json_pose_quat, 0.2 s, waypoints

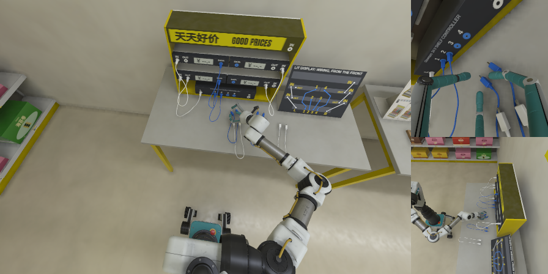R 828 -90 37, 66 42 -63, -53 -33 -78, 42, tips 0 -27 199, 24 14 199, -23 14 199. Base. Camera 148 2 960, 45 7 -89, 14 -99 0
{"arm": {"position": [0.828, -0.090, 0.037], "rotation": [0.380, -0.788, 0.437, -0.208], "gripper": 0.042, "thumb": [0.000, -0.027, 0.199], "index": [0.024, 0.014, 0.199], "middle": [-0.023, 0.014, 0.199]}, "base": [0.000, 0.000, 0.000]}

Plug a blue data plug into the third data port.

{"arm": {"position": [0.829, -0.089, 0.026], "rotation": [0.379, -0.795, 0.426, -0.205], "gripper": 0.032, "thumb": [0.000, -0.022, 0.199], "index": [0.020, 0.012, 0.199], "middle": [-0.019, 0.011, 0.199]}}
